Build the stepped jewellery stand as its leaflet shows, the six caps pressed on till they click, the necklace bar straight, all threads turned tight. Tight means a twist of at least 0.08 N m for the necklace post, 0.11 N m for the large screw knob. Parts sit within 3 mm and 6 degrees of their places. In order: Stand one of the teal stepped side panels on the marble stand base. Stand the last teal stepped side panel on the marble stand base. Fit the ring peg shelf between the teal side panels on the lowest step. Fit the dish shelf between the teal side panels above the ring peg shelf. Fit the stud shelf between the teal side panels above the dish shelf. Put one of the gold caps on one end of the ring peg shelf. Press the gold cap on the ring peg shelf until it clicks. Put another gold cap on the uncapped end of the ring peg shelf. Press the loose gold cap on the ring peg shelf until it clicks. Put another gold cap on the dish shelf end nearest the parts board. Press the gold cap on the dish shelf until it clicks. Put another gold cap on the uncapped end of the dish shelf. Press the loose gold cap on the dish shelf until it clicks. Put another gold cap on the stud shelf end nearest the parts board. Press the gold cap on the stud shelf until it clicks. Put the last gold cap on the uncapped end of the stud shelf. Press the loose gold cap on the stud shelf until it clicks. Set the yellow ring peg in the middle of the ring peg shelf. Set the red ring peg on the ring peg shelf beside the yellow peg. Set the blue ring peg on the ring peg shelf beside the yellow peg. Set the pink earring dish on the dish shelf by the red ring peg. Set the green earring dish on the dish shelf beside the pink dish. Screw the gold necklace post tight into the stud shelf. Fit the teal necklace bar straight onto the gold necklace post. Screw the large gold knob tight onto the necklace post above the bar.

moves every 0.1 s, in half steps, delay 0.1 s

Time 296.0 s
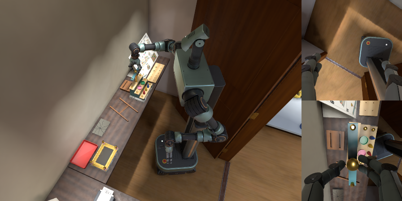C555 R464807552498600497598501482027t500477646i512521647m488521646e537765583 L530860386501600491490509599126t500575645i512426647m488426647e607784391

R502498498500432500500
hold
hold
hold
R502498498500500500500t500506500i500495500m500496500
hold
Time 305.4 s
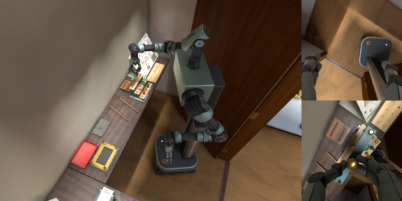C555 R464808551499600497598501522017t500483645i512517646m488518647e536767581 L530860386501600491490509599126t500575645i512426647m488426647e607784391

R504498499500546500500
R504498499500588500500
R504498499500608500500
R504498499500612502500
R504498499500614502500
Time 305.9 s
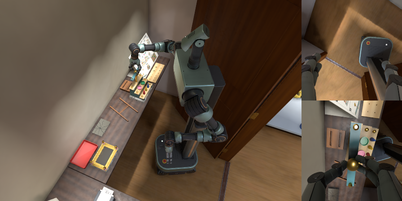C555 R464808552498600497595501470016t500484645i512516646m488517646e537766582 L530860386501600491490509599126t500575645i512426647m488426647e607784391

R504498499498614500500
R504498499498612500500
R504498497500614500500
R504498497500616500500
R501498496500614500500
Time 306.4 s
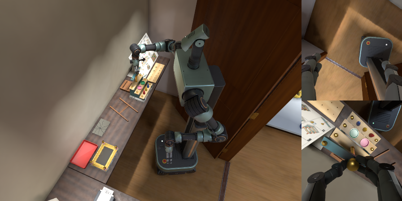C555 R465808552496600501521501402016t500483645i512516646m488517646e538766582 L530860386501600491490509599126t500575645i512426647m488426647e607784391

R502498498500612500500
R503498495500614500500
R504498497500614500500
R501498496500614500500
R501498496500614500500
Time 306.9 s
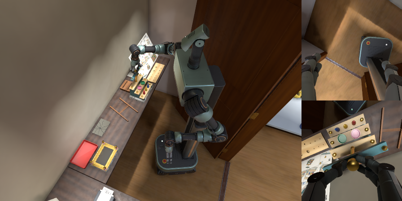C555 R465808551499600503426501433016t500483645i512516646m488517646e536770579 L530860386501600491490509599126t500575645i512426647m488426647e607784391

R501498496500614500500
R502498498500612500500
R500498498500616500500
R500498498500614500500
R500498498500616500500
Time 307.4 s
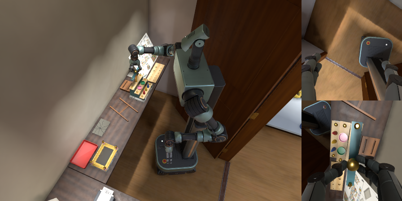C555 R465808551502600503404501529016t500483645i512516646m488517646e534773576 L530860386501600491490509599126t500575645i512426647m488426647e607784391

R500498498500612500500
R500498498500612500500
R500498500500612500500
R500498500500614500500
R500498500500614500500
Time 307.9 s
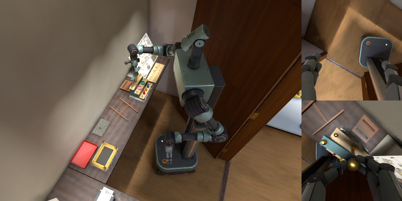C555 R464808551504600499478502598016t500483645i512516646m488517646e534772576 L530860386501600491490509599126t500575645i512426647m488426647e607784391

R502498500500612500500
R502498500500614500500
R502498500500606500500
R502498500500566500500
R502498500500526500500
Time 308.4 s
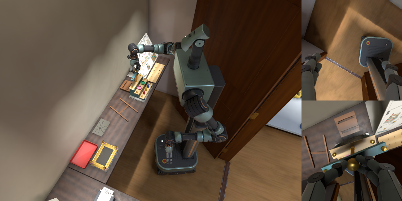C555 R464808551501600497572501570016t500483645i512516646m488517646e535769579 L530860386501600491490509599126t500575645i512426647m488426647e607784391

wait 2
Rt500511496i500492497m500490497
Rt500504499i500497499m500497499
Rt500499500i500501500m500501500
Rt500498500i500502500m500502500
Rt500497500i500503500m500503500
hold
Ri500502500
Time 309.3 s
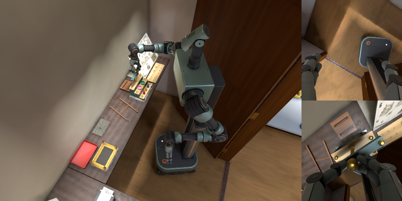C555 R464808551501600496579501561023t500480645i512519646m488520646e535769580 L530860386501600491490509599126t500575645i512426647m488426647e607784391

Rt500499500
R502498498500492500500t500498500i500501500
R502496498500454502500
R502496498500412502500i500501500
R503496495502390500500
R503498495502386500500
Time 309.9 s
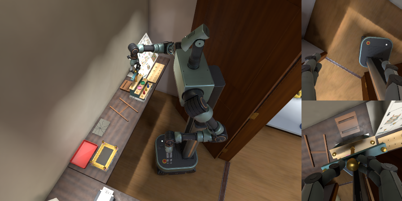C555 R464808551501600497555502583026t500478645i512521646m488521646e535769579 L530860386501600491490509599126t500575645i512426647m488426647e607784391

R504498497500388500500
R504498497500388500500
R504498497500384500500
R504498497500386500500
R504498499500386500500
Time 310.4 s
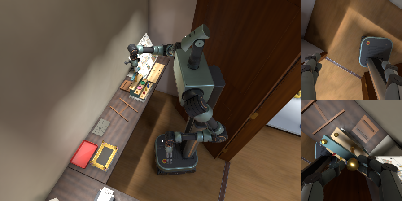C555 R464808551503600500456501590026t500478645i512521646m488521646e534773576 L530860386501600491490509599126t500575645i512426647m488426647e607784391

R504498499502386500500
R504498499502386500500
R504498499500386500500
R504498501500386500500
R504498501500386500500
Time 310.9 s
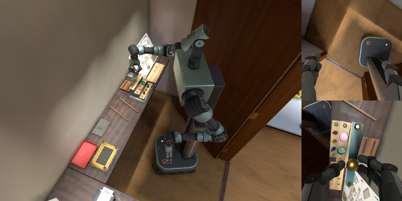C555 R465808551501600503400501507026t500478645i512521646m488521646e535773576 L530860386501600491490509599126t500575645i512426647m488426647e607784391

R502498500500386500500
R502498500500388500500
R500498500500388500500
R500496502500388500500
R500498500500386500500
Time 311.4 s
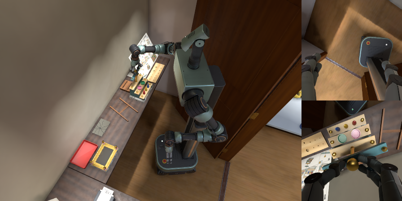C555 R465808551498600503444501417026t500478645i512521646m488521646e537769580 L530860386501600491490509599126t500575645i512426647m488426647e607784391

R500498500500386500500
R502498500500388500500
R500498500500386500500
R500498500500388500500
R498498498500386502500
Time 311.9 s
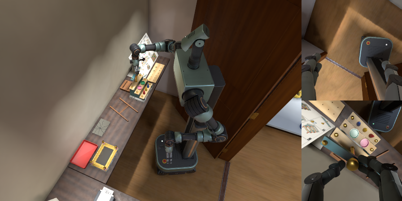C555 R464808552497600500533501406026t500478645i512521646m488521646e538766583 L530860386501600491490509599126t500575645i512426647m488426647e607784391

R500498498500388502500
R502498498502384500500
R500496498502386500500
R499498496500396500500
R501498496500432500500
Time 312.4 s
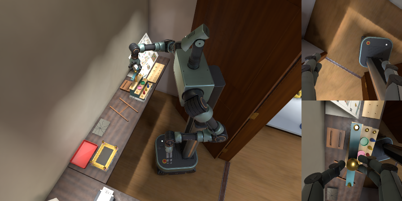C555 R464808552498600497600501491026t500478645i512521646m488521646e537766582 L530860386501600491490509599126t500575645i512426647m488426647e607784391

R502498498500474500500
hold
hold
Rt500504500i500497500m500496500
Rt500505500i500496500
Rt500505500m500495500
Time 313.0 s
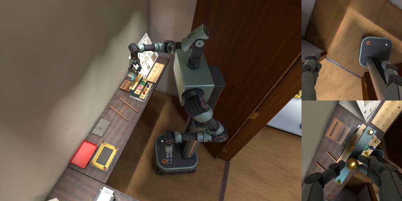C555 R464808551500600496598501522025t500478645i512521646m488520646e536767581 L530860386501600491490509599126t500575645i512426647m488426647e607784391

Rt500505500i500496500m500495500
Rt500499500i500496500m500501500
Rt500504499i500498500m500497499
Rt500510496i500494498m500492497
Rt500515494i500492497m500489496
R502498498500508502500t500512495i500493497m500491497
R502498500500546502500i500492497m500490497
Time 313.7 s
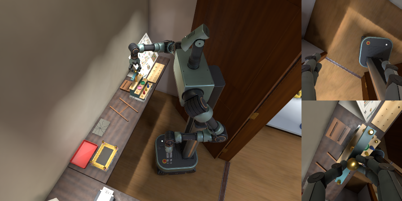C555 R464808551500600496598501521017t500483645i512516646m488517646e536767581 L530860386501600491490509599126t500575645i512426647m488426647e607784391

R504498499500588500500
R504500499500610500500t500512496
R504500499500616500500t500514495i500491497m500489496
R504500499500614500500t500515494i500490497m500487496
R504500499500612500500t500516493i500489496m500487495
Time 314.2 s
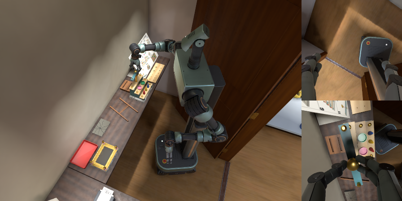C555 R464808552497600498581501441016t500483645i512516646m488517646e537765583 L530860386501600491490509599126t500575645i512426647m488426647e607784391

R504500497500614500500
R504500497500614500500
R502500498500612500500
R502500498500614500500
R504500497500612500500
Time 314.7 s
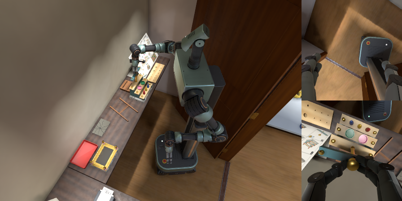C555 R465808552497600501500501400016t500483645i512516646m488517646e537768581 L530860386501600491490509599126t500575645i512426647m488426647e607784391

R504500497500614500500
R502500498500614500500
R502500498500614500500
R502500498500614500500
R502500498500614500500
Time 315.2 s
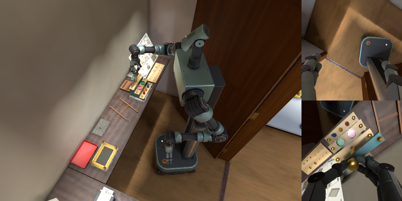C555 R465808551500600503409501459016t500483645i512516646m488517646e536771578 L530860386501600491490509599126t500575645i512426647m488426647e607784391

R500500498500614500500
R500500498500616500500
R500500498500616500500
R500500498500614500500
R500500498500614500500
